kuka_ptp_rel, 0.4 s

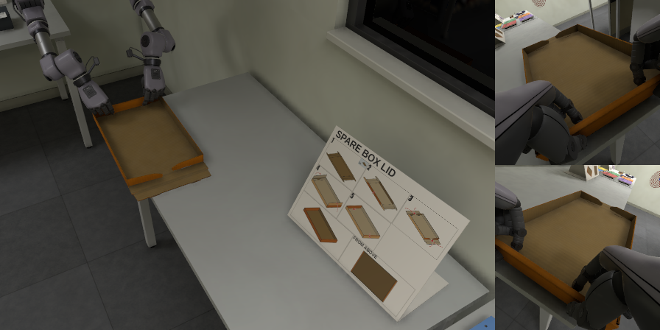R joints -53 -3 118 -154 40 159, 139 -74 767, -15 27 -95, 98 13 -12, 0, tips 14 33 123, 21 52 124, 5 45 63, -12 42 56, -28 39 51. L joints -53 -6 118 -154 40 157, 139 66 767, -15 -27 -95, -98 14 12, 0, tips 14 -37 122, 21 -55 123, 5 -45 62, -12 -43 56, -28 -41 51. Torso joints 499. Camera 1669 -353 1786, -66 37 -66, 49 87 0

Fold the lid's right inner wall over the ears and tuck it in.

R: PTP_REL {A1 -1.37, A2 -0.34, A3 -0.99, A4 2.81, A5 -3.70, A6 -3.13}
R: SET_thumb({thumb_x -5.0, thumb_y -36.2, thumb_z 18.0})
R: SET_index({index_x 2.9, index_y 33.3, index_z 21.9})
R: SET_middle({middle_x 0.0, middle_y -1.0, middle_z 1.1})
R: SET_ring({ring_x -0.1, ring_y -1.1, ring_z 0.1})
R: SET_little({little_x -0.2, little_y -0.1, little_z 1.1})
L: PTP_REL {A1 -0.58, A2 0.07, A3 -1.30, A4 4.41, A5 -2.64, A6 -5.59}
L: SET_thumb({thumb_x -5.8, thumb_y 33.7, thumb_z 17.6})
L: SET_index({index_x 2.9, index_y -32.3, index_z 19.7})
